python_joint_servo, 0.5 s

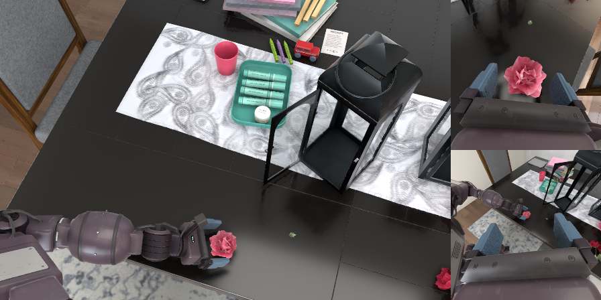R joints 85 49 -21 138 -95 64 15, 451 8 478, 15 92 -36, 98 -9 19, 94. L joints -8 58 -3 128 18 -27 -143, 509 363 45, 84 -25 -49, -27 -96 2, 94. Torso joints 163. Camera 349 -16 1292, 21 43 -88, 89 -46 -1
right.servo_j([1.489, 0.852, -0.363, 2.415, -1.663, 1.110, 0.261])
right.gripper.move(0.094)
left.servo_j([-0.134, 1.021, -0.057, 2.240, 0.306, -0.467, -2.502])
left.gripper.move(0.094)
torso.move(0.163)

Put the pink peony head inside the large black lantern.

right.servo_j([1.487, 0.852, -0.363, 2.415, -1.664, 1.109, 0.259])
left.servo_j([-0.061, 0.995, -0.117, 2.180, 0.282, -0.470, -2.505])
